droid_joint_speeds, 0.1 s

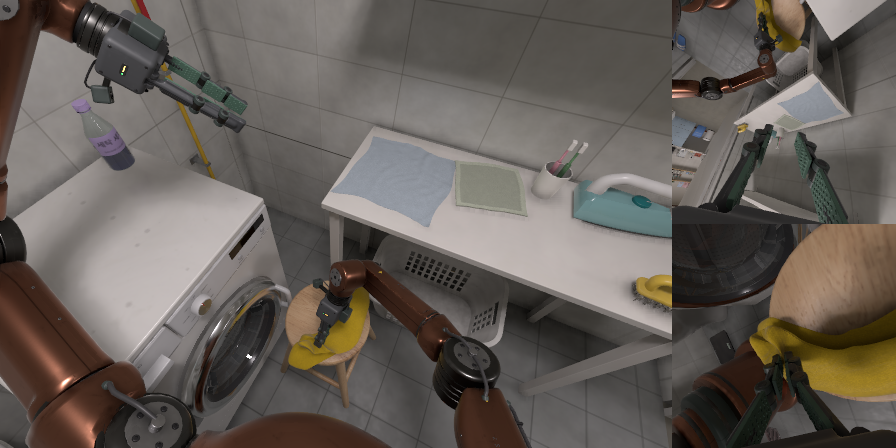R joints 80 1 -80 43 -82 80 -28, 460 197 518, -46 10 -88, 88 -12 -47, 6. L joints 61 100 3 94 131 -92 -21, 578 402 1173, 41 -61 -68, 84 54 3, 40. Torso joints 191. Camera 230 33 1476, 54 26 -80, 44 -90 0

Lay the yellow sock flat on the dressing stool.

[-0.02, -0.05, -0.15, 0.10, -0.21, -0.22, 0.15, 0.95, -0.01, 0.00, 0.01, 0.00, 0.00, 0.00, 0.00, 0.71, 0.000]
